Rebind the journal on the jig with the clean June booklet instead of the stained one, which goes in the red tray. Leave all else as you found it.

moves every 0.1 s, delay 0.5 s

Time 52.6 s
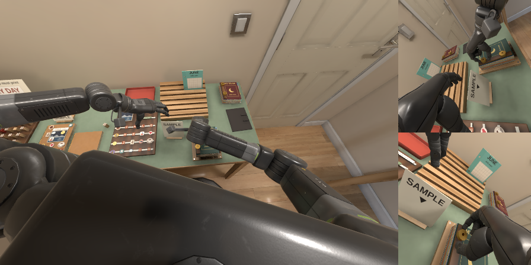C562 R493648326500600501505499600017t515525624i516569625m506543574r490540566l479539560e566608272 L445627329500600500413500450096t515523617i521383618m504382619r487382615l472385594e366550275 E517562

Rt500503499i501492498m500500498r500500499l501500499
Rt500508497i501488496m500500497r500500497l501500497
Rt501510497i502488496m500500497
Rt501511497i502488497m500500497r500500497l501500497
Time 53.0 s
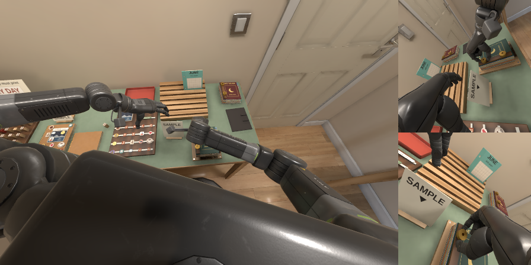C562 R492648326500600500505500600011t516528624i515566626m506543575r490541566l478539560e565608272 L444627329500600500413500450096t515523617i521383618m504382619r487382615l472385594e366550274 E517562

Rm500500497r500500497l501500497
Rm500500497
R501499499500499500500m500500497r500500497l500500498
R501499499500481500500m500500497l500500498
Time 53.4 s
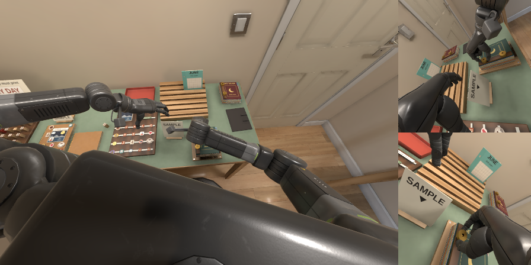C562 R492648326500600500505500600010t515529624i515563625m506543573r490540566l479539559e565608272 L444627329500600500413500450096t515523617i521383618m504382619r487382615l472385594e366550274 E517562

R501499499500459500500m500500497r500501497l500500498
R502499500500445500500e542471513
R501500499499442500500t500510497m500500497r500501498l500501498
R501499499499447500500
R501499499500453501500
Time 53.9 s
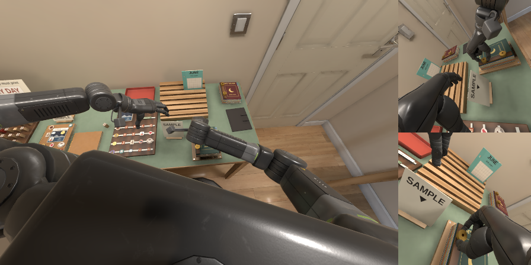C562 R493648326500600500505500600009t515529624i515563625m507543568r490540561l479539555e566608272 L444627329500600500413500450096t515523617i521383618m504382619r487382615l472385594e366550274 E517562

R502499500500457501500m500501499r499501499l500501499
R502499500500459500500
R502499500500459500500
R502500500499459500500
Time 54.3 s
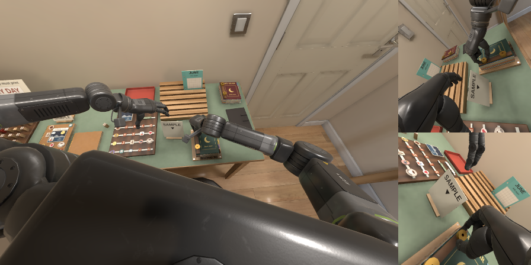C562 R492648326501600500440501580009t516530624i515563626m507544565r490541558l479540552e580598276 L444626329500600500413500450096t515523617i521383618m504382619r487382615l472385594e365550274 E517562

R501499500499455500500
R501499499500451500500
R501499499500447501500
R501499499500445500500t500508498i502489497r500501499l500501500
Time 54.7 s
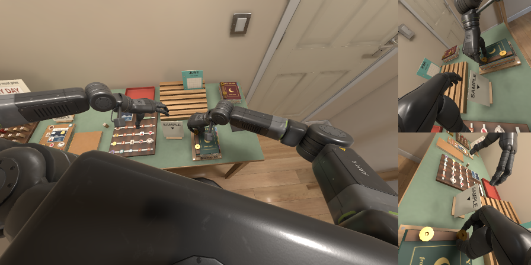C562 R492648326501600501404501530009t516530624i515563626m507544563r490542557l478541551e583586283 L444627329500600500413500450096t515523617i521383618m504382619r487382615l472385594e366550274 E517562

R501499499500460500500t500503499i501496499
R501498499t500499500i500501500r500499500l500499500
R502498499500515499500r500499501l500499500e516500498
R502498499500541499500t500499500i500502500
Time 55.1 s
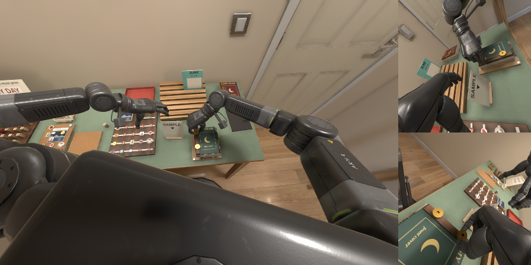C562 R492648326501600500406501467009t516530624i515563626m507544563r490542556l478541551e572584289 L444627329500600500413500450096t515523617i521383618m504382619r487382615l472385594e366550274 E517562

R503498499500552500500t500498500i499502500
R501498499501552501500t500496500i499505500m500500501e547504485
R500499499501549501500t500494500i500508499m500499505r500499504l501498502
R499499499501545501500t500496500i500507499m500498507l501499505e529503487
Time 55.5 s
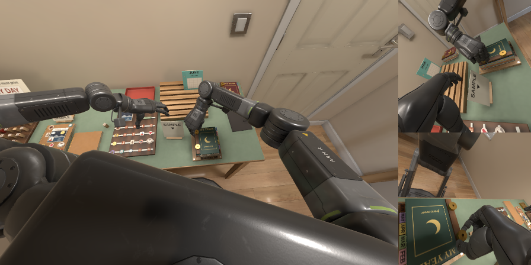C562 R493648326500600500436500423011t516528624i516564626m507544563r490542556l478542551e556582292 L445627329500600500413500450096t515523617i521383618m504382619r487382615l472385594e366550274 E517562

R499499498500542501500i501503500m500499507l501499504e519516483
R500499498500541501500m499500506r500500505l501500503
R501499499500542501500i500498500l500501503e504523483
R501499500500543500500r500500504l500500503
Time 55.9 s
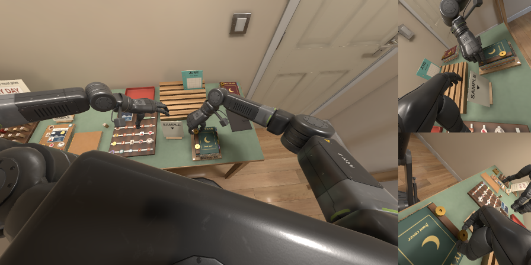C562 R493648326501600500403501476015t515526624i515568626m507544563r490542557l478541551e574584288 L444626329500600500413500450096t515523617i521383618m504382619r487382615l472385594e365550274 E517562

R501499500500548500500m500501501
R500499501501554500500
R500500500501558500500l501500501
R500500500501557500500m500500501l501500501
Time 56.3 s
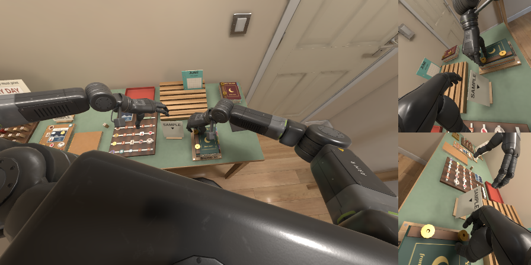C562 R492648326501600500407501537021t515522624i515573625m507543571r490541562l478539555e583588282 L444627329500600500413500450096t515523617i521383618m504382619r487382615l472385594e366550274 E517562

R501500500501540499500t500506500i500494500e464516495
R501500499500518499500t500501500i500497500
Rt500504499i500495499m500500499r500500499
R502501500t500501500i500498500m500501500r500500501
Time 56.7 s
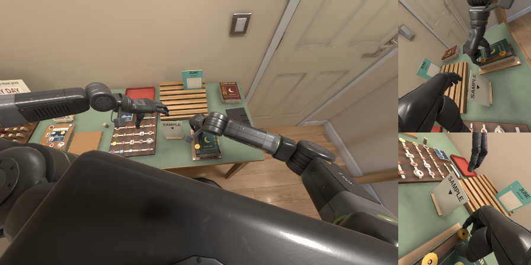C562 R492648326500600499451501587021t515522624i515572625m506544573r490541565l478539558e578601274 L444627329500600500413500450096t515523617i521383618m504382619r487382615l472385594e365550274 E517562

Rt500502501i500497501m500500501
Rt500502501m500500501r500500501
Rt500503500i500496500
Rt500501500
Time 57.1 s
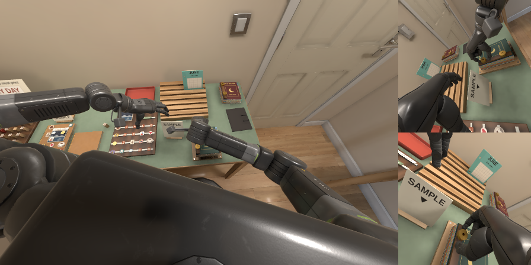C562 R492647326500600501505499600016t515525624i515569625m506543574r490541566l479539559e566609271 L445627329500600500413500450096t515523617i521383618m504382619r487382615l472385594e366550274 E517562

R501499499500491500500t500505499i501492498m500500499r500500499
R502499499500470500500t500509498i501489497m500500497r500500497l500500497
R502499500500451500500t500511497i501488496l501500497
R502498500500443500500i502488496m500500497r500500497e541466516
